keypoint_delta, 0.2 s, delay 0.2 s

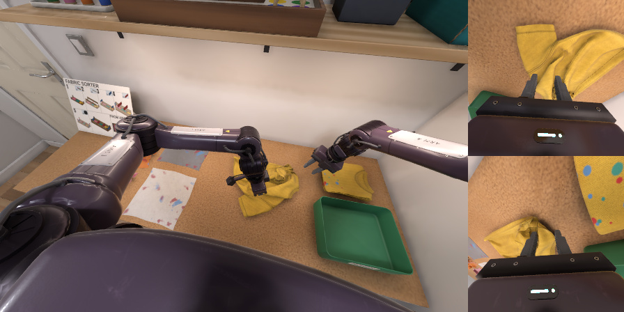R 350 613 373, -30 95 12, 76 31 -57, 36. L 101 599 270, 22 97 5, -17 -2 99, 35. Base. Camera 710, 0 81 59, 100 0 0

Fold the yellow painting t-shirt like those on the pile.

R503521505477493475490499503 L539522468490499506499501508 B500500500
